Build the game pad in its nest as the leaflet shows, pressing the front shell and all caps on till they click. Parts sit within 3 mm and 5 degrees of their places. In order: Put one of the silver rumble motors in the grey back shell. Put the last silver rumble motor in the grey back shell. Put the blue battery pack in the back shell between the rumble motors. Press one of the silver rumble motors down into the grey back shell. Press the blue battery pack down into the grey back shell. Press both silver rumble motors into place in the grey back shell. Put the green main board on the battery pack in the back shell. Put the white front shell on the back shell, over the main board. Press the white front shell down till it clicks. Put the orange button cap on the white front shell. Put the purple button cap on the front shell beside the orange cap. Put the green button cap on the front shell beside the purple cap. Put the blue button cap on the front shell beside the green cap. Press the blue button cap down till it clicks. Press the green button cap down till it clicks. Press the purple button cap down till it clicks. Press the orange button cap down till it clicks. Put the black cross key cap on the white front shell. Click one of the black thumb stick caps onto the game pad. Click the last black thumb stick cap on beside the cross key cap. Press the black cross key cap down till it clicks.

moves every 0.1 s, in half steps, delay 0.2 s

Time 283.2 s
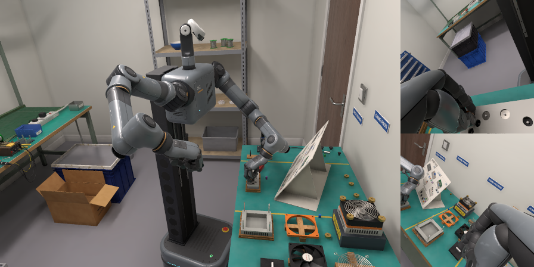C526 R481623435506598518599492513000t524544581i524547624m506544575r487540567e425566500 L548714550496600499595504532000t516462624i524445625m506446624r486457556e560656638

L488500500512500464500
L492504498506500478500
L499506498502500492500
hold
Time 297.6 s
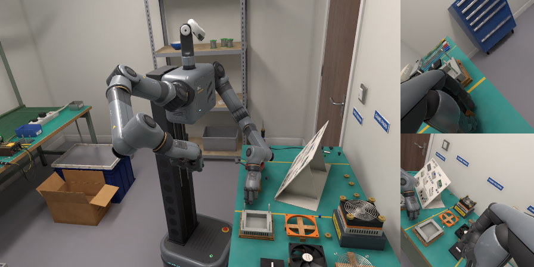C526 R481623435506598518599492513000t524544581i524547624m506544575r487540567e425566500 L541725521498600492525508597008t517465624i525442625m506440624r487459567e547664633

Lt500495500i500505500m500504500
Lt500499500i500502500m500505500
Lt500496499i500502499m500501500
Lt501492497i500503498m500501498r500500498
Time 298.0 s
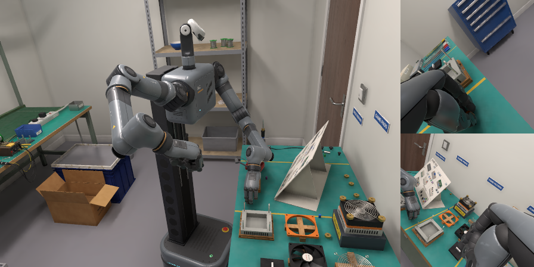C526 R481623435506598518599492513000t524544581i524547624m506544575r487540567e425566500 L541725521498600492525509597003t516463624i524444625m506444625r487459567e547664633

Lt501489496i500505498m500502498r500500497
Lt501492497i500504499
L498496501m500504499r500500497
L498480501r500500497
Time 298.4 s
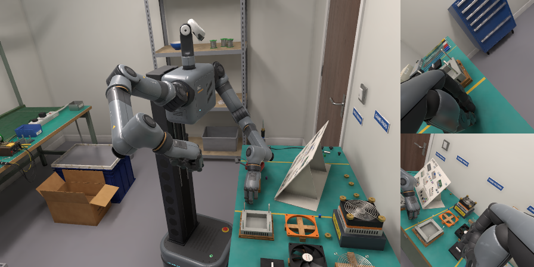C526 R481623435506598518599492513000t524544581i524547624m506544575r487540567e425566500 L541725521498600492525508597001t517461623i524445625m506442624r487459564e547664633

L500464500i500504498
L502458499r500500497
L500464500
L500480500
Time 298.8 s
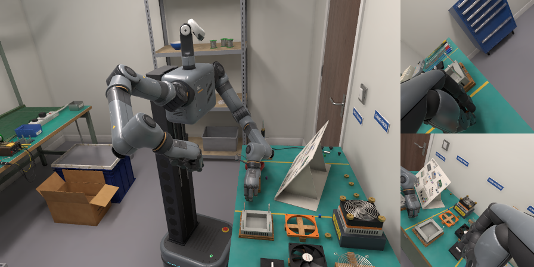C526 R481623435506598518599492513000t524544581i524547624m506544575r487540567e425566500 L541719521498600492525508597001t517461623i524445624m506443624r487459561e548663634

Li500504499r500499498
L501500502
hold
L501496502r500499499
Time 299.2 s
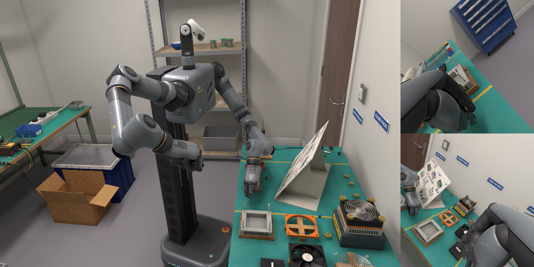C526 R481623435506598518599492513000t524544581i523547624m506544575r487540567e425566500 L541717521498600492525508597001t517461623i524445624m506443624r487459558e549663635

L506484511
L511468524500498500500
L520458544
L530454563501496502500
